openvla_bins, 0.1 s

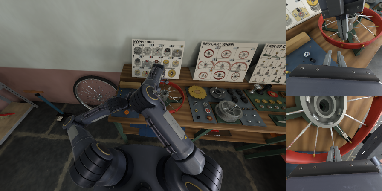R 58 28 736, -15 86 49, 33 51 -79, 2. L -27 45 720, 55 -2 83, 62 69 -39, 18. Base. Head 5 52. Camera 678, 0 -62 -79

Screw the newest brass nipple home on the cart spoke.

128 128 128 128 129 127 37 121 122 127 108 131 108 43 128 128 128 128 128
